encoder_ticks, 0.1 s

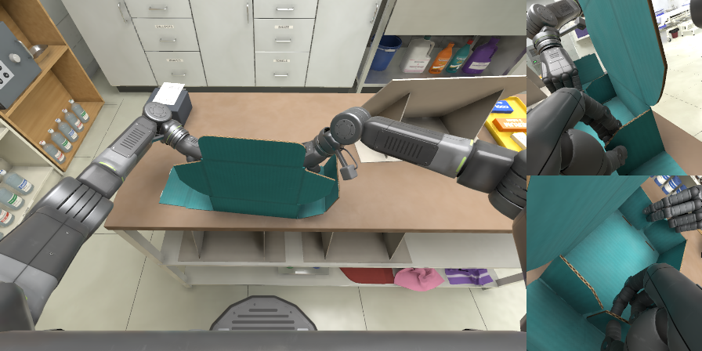R joints 65 38 -85 91 92 -54 -48, 445 -98 880, 5 -8 -100, -1 100 -8, 0, tips 18 36 106, 20 52 107, 7 45 63, -10 43 56, -22 42 51. L joints 50 22 -45 46 108 -103 -84, 431 133 891, -45 -30 -84, 19 89 -42, 0, tips 15 -40 123, 23 -57 126, 7 -54 124, -10 -43 56, -22 -42 51. Torso joints 373. Base. Head 0 55. Camera 65 -1 1454, 57 0 -82, 0 -100 0
2793,2486,1083,3079,3090,1433,1508,0,18,36,106,20,52,107,7,45,63,-10,43,56,-22,42,51,2618,2294,1537,2572,3275,876,1093,0,15,-40,123,23,-57,126,7,-54,124,-10,-43,56,-22,-42,51,373,0,0,2048,2048,2674

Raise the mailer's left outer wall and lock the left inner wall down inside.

2793,2484,1082,3077,3090,1433,1507,0,18,42,103,21,46,103,7,45,63,-11,43,56,-22,42,51,2621,2289,1533,2556,3272,871,1089,0,14,-46,121,22,-48,122,6,-51,122,-11,-42,57,-21,-41,51,372,0,0,2048,2048,2674
